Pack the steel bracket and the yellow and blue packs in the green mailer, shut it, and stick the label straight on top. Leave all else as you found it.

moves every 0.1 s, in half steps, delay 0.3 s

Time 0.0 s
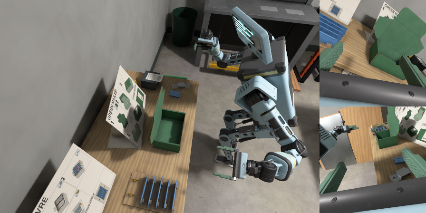C549 R581691546474508404404499526110e645746600 L568703351404507527523467591110e684724374

hold
L500500509497504499500
L503498523495512498500
L506496542489520497500
L508496559482528496500
L509494568480532497500
L509494570482532496500
L509494570481532494500
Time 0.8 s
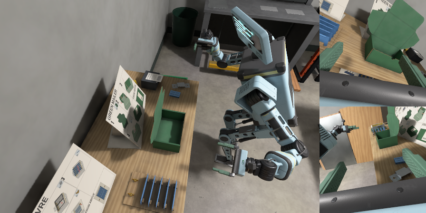C549 R581691546474508404404500526110e645746600 L569702357408510537533472590110e684723373

L511496569481534494500
L510496567481534494500
L510496567481534494500
L512496566481534494500
L513494568480532497500
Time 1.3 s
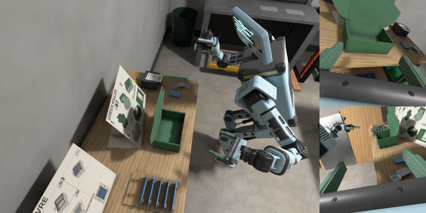C549 R581691546474508404404500526110e645746600 L572701376423523560558486580110e681720370

L512494566480532497500
L512496566481534494500
L513496563481534494500e469466480
L513498563481532494500e466470482
L511496555484528495500e465480485
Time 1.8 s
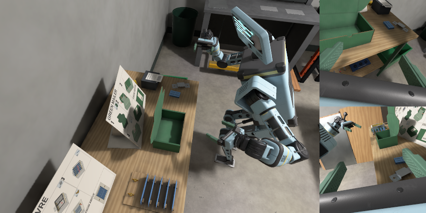C549 R581691546474508404404499526110e645746600 L576700395446539574580496560110e674714366

L508496541487522498500e471482488
L506500524493514499500
L503500510
hold
hold
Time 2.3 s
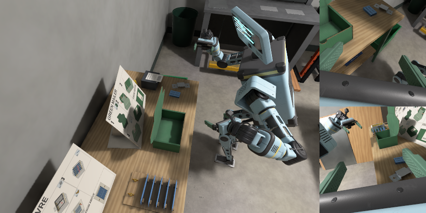C549 R581691546474508404404500526110e645745600 L579699409467553579592500538110e665707361

hold
Re513486529
Re527472556
R501498502e530464561
Re527462556
Re525460552
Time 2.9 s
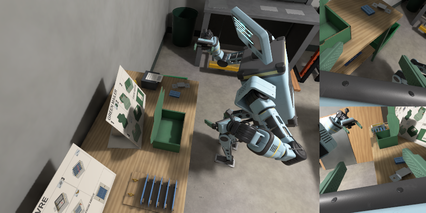C549 R581691546474508404404500526110e646745603 L579699409468553579593500537110e665707361

Re525456548
R500500500e523454544
Re521452541
Re516462530
hold
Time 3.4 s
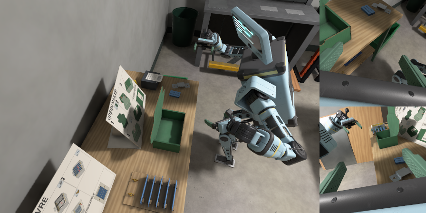C549 R581691546474508404404500526110e653734618 L579699409468553579593500537110e665707361

hold
hold
hold
B500503500
B500506500
B499510499
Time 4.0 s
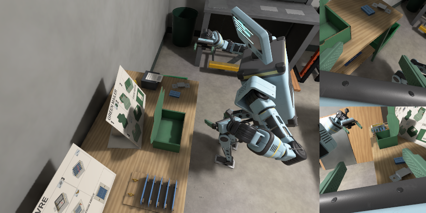C549 R581691546474508404404500526110e657726624 L579699409468553579593500537110e665707361

L499500498 B499513499
B499516499
B499519499
B499522499
B499524498
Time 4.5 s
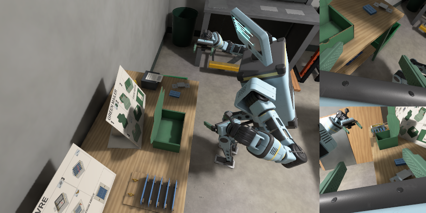C549 R580691542473508404404500527110e655726620 L577699405468553579593500537110e663707357

B498526498
B498529498
B498531498
B498533498
B498535498
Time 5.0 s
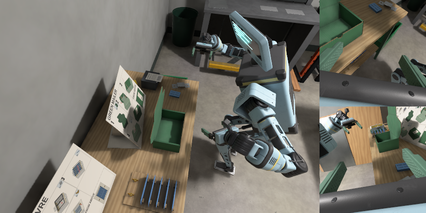C549 R575691529473507404404500527110e651726606 L572699392469553579593500536110e657707343

B498536498
B498537498
B498538498
B498538498
B498539497
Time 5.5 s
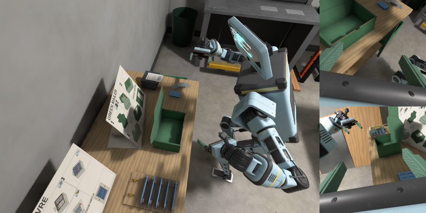C549 R569691514472508404404500528110e647726592 L565699377470553579593500536110e651707329

B498539497
B498539498
B498538498
B498537498
B498537498
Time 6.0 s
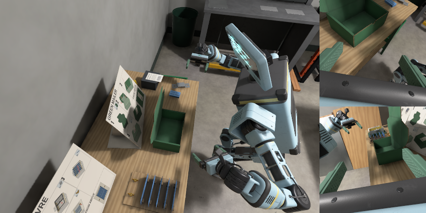C549 R562691495471508405404500529110e640726573 L556699358470553580594500535110e642707309

B498535498
B498534497
B498532498
B499530498
B499527498
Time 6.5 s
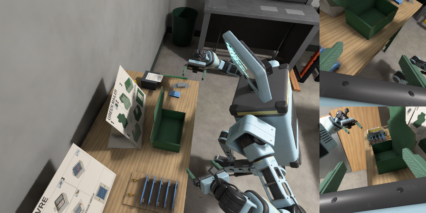C549 R554691475470508405405500530110e633726550 L548699338471553580594500534110e631707287

B499525498
B498523499
B498520499
B499517499
B500514499
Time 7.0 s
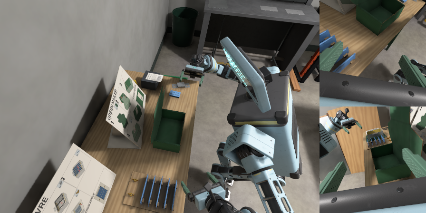C549 R549691464470508405405500530110e629726539 L542699327472553580594500533110e626707276

B500511499
B499508500
B499505500
hold
hold
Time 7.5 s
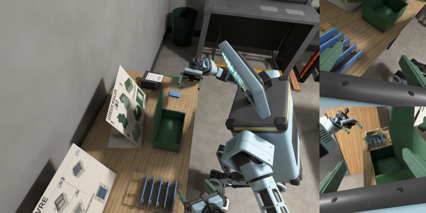C549 R546691456469508405405500531110e626726531 L538699319472553580594500533110e622707268

R500508513503506496460
R502514526505514493500
R504522543510524488500
R504528554510530485500
R505530561512532485500
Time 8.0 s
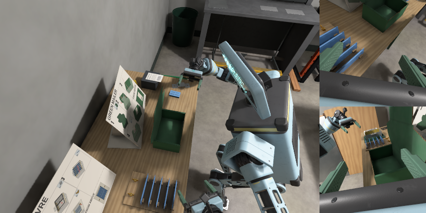C549 R546692457466509406406501534097e626726531 L538699319472553580594500533110e622707267

R505530561514532484500
R506530563514532484500
R506532563512532485500
R507532562512532485500
R507530562512532485500
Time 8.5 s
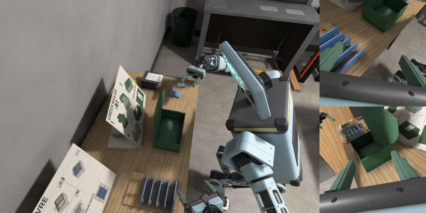C549 R548700473444526421420508559070e642719539 L538699319472553580594500533110e622707267

R507530562514532484500
R507532562514532484500
R508532563512534485500
R509530565512534485500
R509530565514532484500
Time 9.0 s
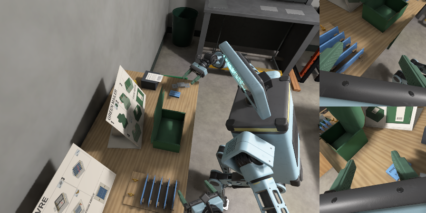C549 R550708490429543445443510582070e657711543 L538699319472553580594500533110e622707267

R511532564514532484500
R511530564512532485500
R512528561512532485500
R510524549510526485500
R507518535506518490500
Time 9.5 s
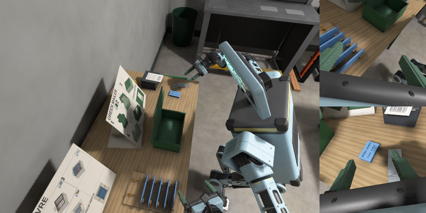C549 R553717508423559475472505596070e665706544 L538699319472553580594500533110e622707267

R503508519504510495500
R501502506
R500500500
hold
R499504498
